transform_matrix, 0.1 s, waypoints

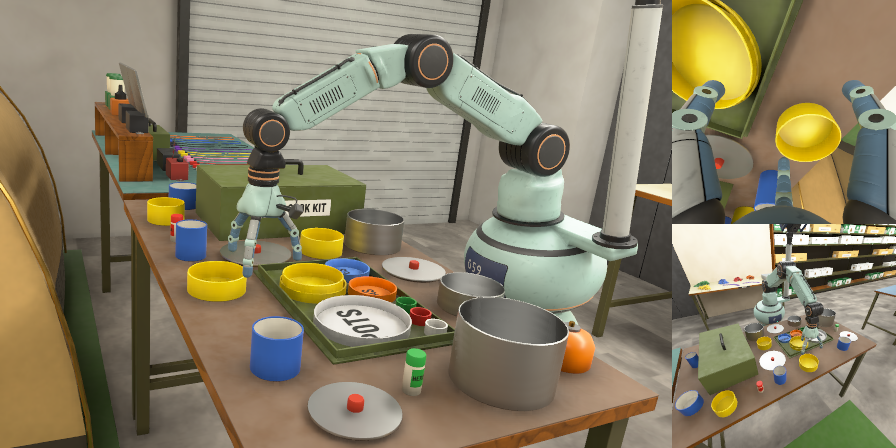R 622 -19 86, -1 -1 -100, 100 -7 -1, 140, tips 0 -79 147, 68 39 147, -68 39 147. Base. Camera 991 1024 490, -44 -85 -28, -90 43 9
matrix: 0.075 0.997 -0.008 0.622 0.997 -0.075 -0.006 -0.019 -0.007 -0.008 -1.000 0.086; gripper: 0.140; thumb: 0.000 -0.079 0.147; index: 0.068 0.039 0.147; middle: -0.068 0.039 0.147
base: 0.000 0.000 0.000

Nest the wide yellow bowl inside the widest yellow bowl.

matrix: 0.247 0.969 -0.006 0.671 0.969 -0.247 -0.004 -0.023 -0.005 -0.005 -1.000 0.089; index: 0.068 0.038 0.147; middle: -0.068 0.038 0.147
base: 0.000 -0.001 0.000
